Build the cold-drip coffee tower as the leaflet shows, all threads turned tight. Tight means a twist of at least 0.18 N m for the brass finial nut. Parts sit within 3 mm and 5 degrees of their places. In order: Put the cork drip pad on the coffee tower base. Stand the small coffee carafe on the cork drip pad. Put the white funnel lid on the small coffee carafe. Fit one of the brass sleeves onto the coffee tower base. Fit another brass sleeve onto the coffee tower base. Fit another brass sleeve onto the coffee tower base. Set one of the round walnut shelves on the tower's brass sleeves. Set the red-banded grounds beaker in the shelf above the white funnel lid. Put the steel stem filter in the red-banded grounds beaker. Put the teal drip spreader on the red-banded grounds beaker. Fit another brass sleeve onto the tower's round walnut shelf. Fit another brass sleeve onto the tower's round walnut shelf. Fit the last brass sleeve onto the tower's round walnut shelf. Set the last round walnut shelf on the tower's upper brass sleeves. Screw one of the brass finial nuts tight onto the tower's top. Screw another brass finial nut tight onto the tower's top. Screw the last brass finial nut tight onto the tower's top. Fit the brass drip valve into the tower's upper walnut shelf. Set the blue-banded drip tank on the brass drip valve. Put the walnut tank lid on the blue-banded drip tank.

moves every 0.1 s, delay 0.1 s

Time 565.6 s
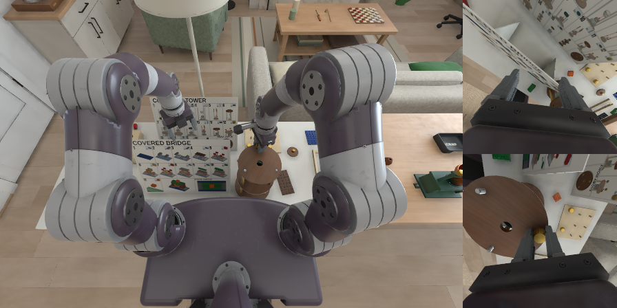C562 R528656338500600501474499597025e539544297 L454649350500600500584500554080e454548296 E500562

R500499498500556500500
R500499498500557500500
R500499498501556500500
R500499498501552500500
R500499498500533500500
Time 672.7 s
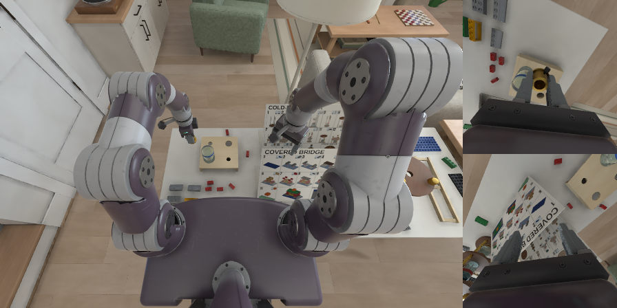C562 R549649336500600500422500563076e549538292 L454678362501600501479499598030e454568316 E500562

L492490491499481500500
L492490491499481500500
R498500500e500500501 L491490491500481500500e496494490
R488503502500497500500 L491490490500481500500
R476506505500494500500 L492489491500481500500
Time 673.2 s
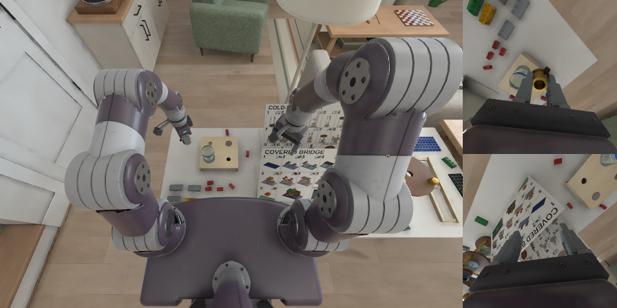C562 R548649336500600500422500563076e548538293 L449673357500600501442500582030e451563310 E500562

R464510508500492500500 L492490491500481500500
R456512510500490500500 L491490492500481500500
R453513511501489500500 L491490492500482500500
R453515511501488501500 L492490491499482500500
R453517510500488501500 L492490490500481500500
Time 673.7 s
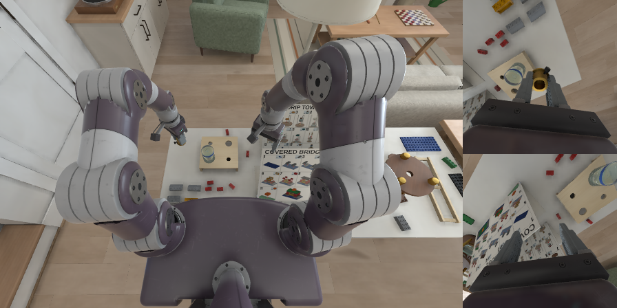C562 R527655341501600500413501548076e536544301 L444668352500600501418500557030e449558305 E500562

R454518510500488501500 L492490490500481500500
R455520511501489501500 L492490491500481500500
R456522511501489501500 L492490491500481500500
R457525510500488501500 L492490491500481500500
R459526509500488501500 L492490491499481500500
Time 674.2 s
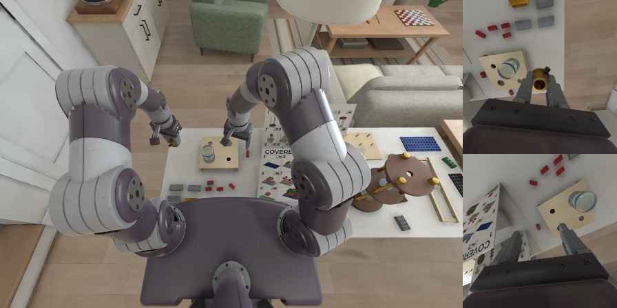C562 R503666347501600500404501529076e521556310 L440663348500600501403500524030e447554300 E500562

R459528509501489502500 L492489491499481500500
R460528510501489502500 L493489491500481500500
R460528510500488501500 L493490491500481500500
R461528509500489501500 L493490491500481501500
R467525508501491501500 L492490491500481501500
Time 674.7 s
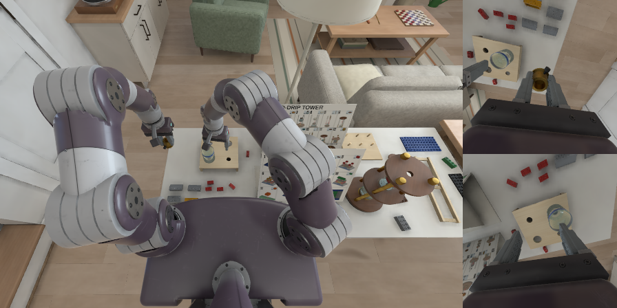C562 R483680352501600499401501510076e509570315 L436659344501600501400501491030e446551296 E500562

R475519506501492501500 L492490491499481500500
R486510503 L493490491499481500500
L493489491500481500500
L493489490500481500500
L493489490500481500500
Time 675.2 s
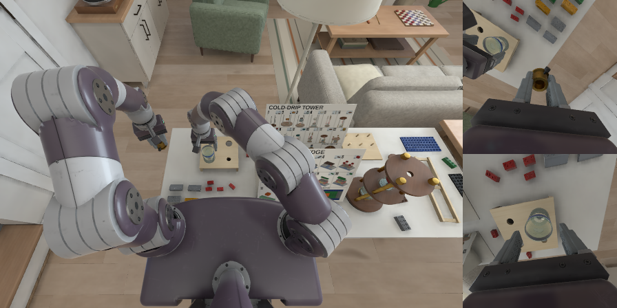C562 R472689355501600500400501499076e502582317 L431654339500600500410500457030e446548291 E500562

Re500501500 L492490491500481500500e497491495
L492490491500481500500
L493490491500481501500
L493490491499481501500
L493489490499481500500
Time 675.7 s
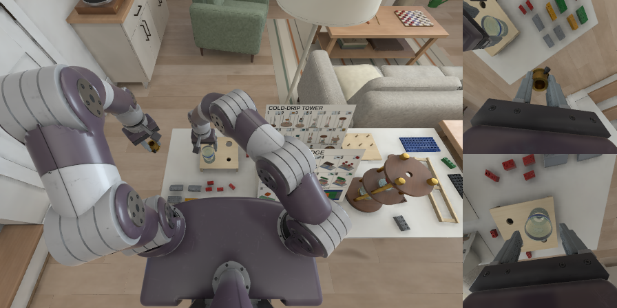C562 R472689355500600500400500499076e502583317 L427650335500600501431501428030e445545287 E500562

L493490491500481500500
L492490491500481500500
L492490491500481500500
L492489491500481501500
L493489491500481501500
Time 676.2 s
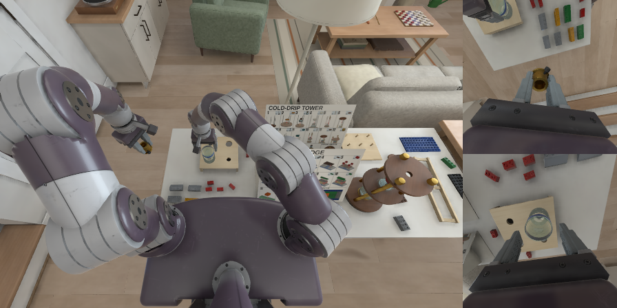C562 R472689355500600500400500499076e502583317 L422645330501600501461501408030e444542282 E500562

L493490491500481500500
L493490491500481500500
L492490491500481500500
L493490491499482500500
L496493494499489500500
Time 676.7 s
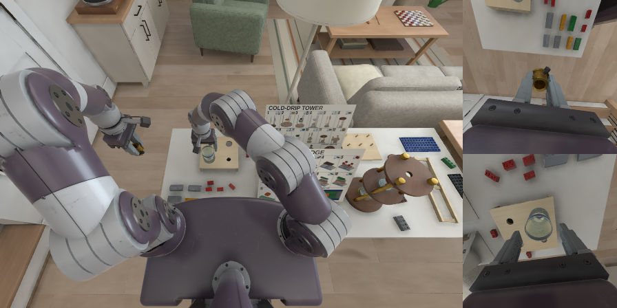C562 R472689355500600500400500499076e502583317 L417640326500600501496501400030e445540278 E500562

Le496487506
hold
hold
hold
hold
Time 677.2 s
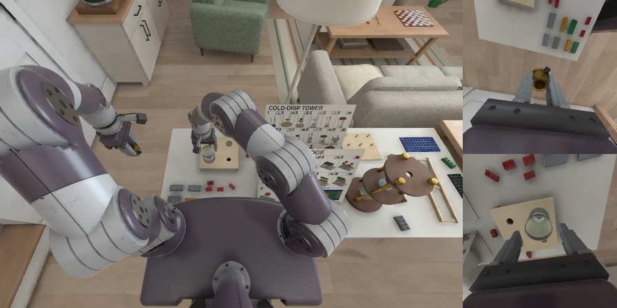C562 R472689355500600500400500499076e502583317 L416639325500600500506500400030e444539278 E500562

hold
hold
L503499498
R502499499 Le498489505
hold
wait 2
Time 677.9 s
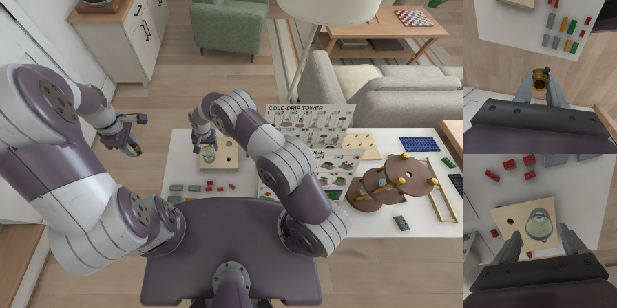C562 R472689355500600500400500499076e503582317 L417639324500600500506500400030e444538278 E500562

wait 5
R501508499 Le502505497
R502517499
R502520499
R501517500
R501512499 L501499499
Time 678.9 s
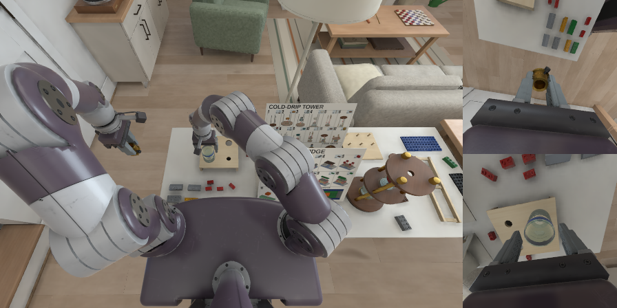C562 R472695355500600500400500499076e502587318 L417637325500600500506500400030e445538277 E500562

hold
hold
hold
R501499499500500500476
hold
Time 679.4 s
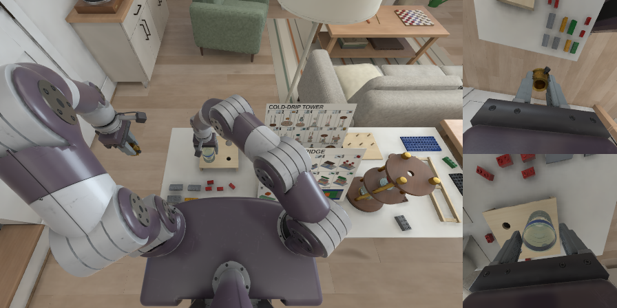C562 R472697355500600500400500499071e502588319 L417637325500600500506500400030e445538277 E500562

hold
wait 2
R501499499501500500490
R501492499
R501479499
R504468499
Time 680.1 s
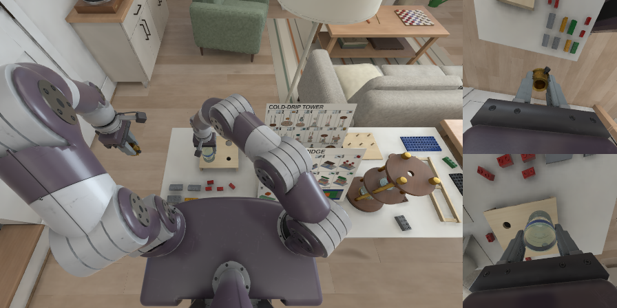C562 R472695355500600500400500500059e502587318 L417637324500600500506500400030e445538277 E500562

R510465498500502500500
R520466498499505500500
R532467497499508500500
R541467497500510500500 L509498499501503501500
R545466497500512500500e516481496 L523498498501508501500e507493497
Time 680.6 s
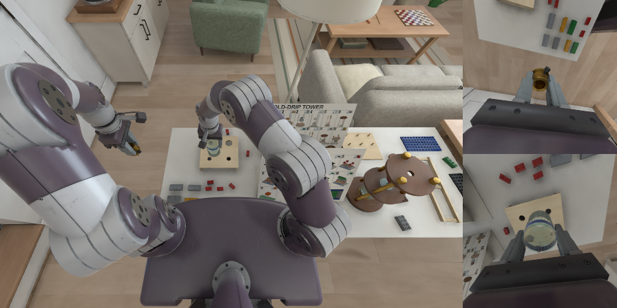C562 R483677354500600500400500508059e509571315 L417637325500600500505500400030e445538277 E500562

R544466496500512499500e516487495 L537497497500513500500e510489497
R545465496500512500500 L546497497500517500500
R545466495500512501500 L549497497500519499500
R546466495500512500500 L551497496500520499500
R546468496500511499500 L550497497500520499500
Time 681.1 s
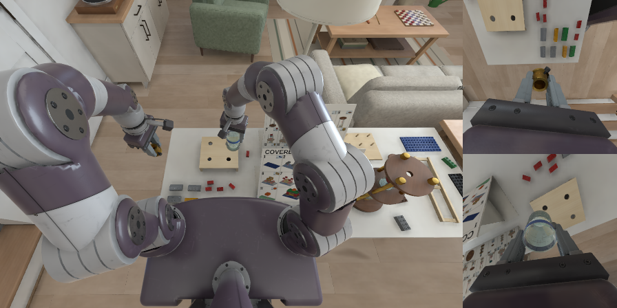C562 R505661353499600500405499530059e525556309 L438637324499600500477500403030e451535273 E500562

R546469497500511499500 L550497497500520499500
R547471497499512499500 L550498497500520499500
R549472496499512499500 L551498497500520499500
R549474496500512499500 L550497497500519499500
R549476497500512499500 L550497497500519499500
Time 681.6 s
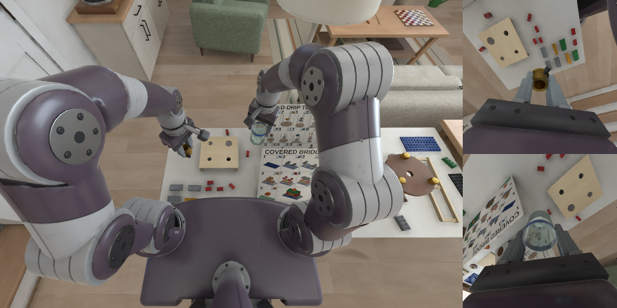C562 R530645351499600500413499549059e540545300 L464637323499600501444500417030e456534271 E500562

R551477496500512500500 L551497497500520499500
R551478496500511500500 L550497498500520499500
R551478496500511499500 L550498497499520499500
R551479496500512499500 L550498497499520499500
R546481497500511499500 L546498497500518499500
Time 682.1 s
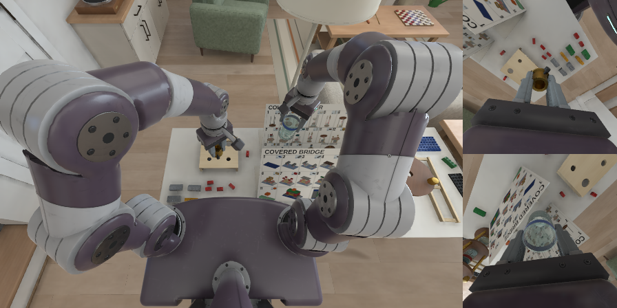C562 R557634350499600501425499567059e551539293 L491636323499600500418499443030e463535275 E500562

R538483497500509499500 L541498498500516499500
R526488497500506499500 L528498498500512499500
R512494499 L513499499
hold
R498498499 L499498499500500499500
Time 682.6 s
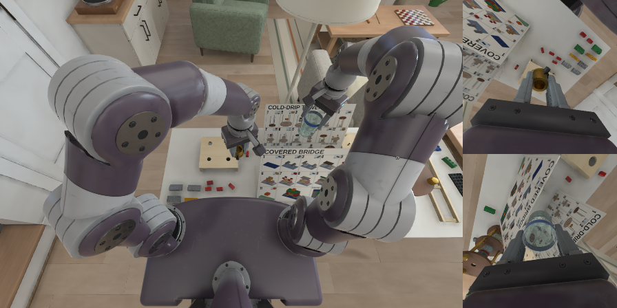C562 R571628349499600500433499575059e555538290 L506636322499600500408499461030e470537280 E500562

hold
L499499499
R500499499
L499499499
R498499499 L498499499
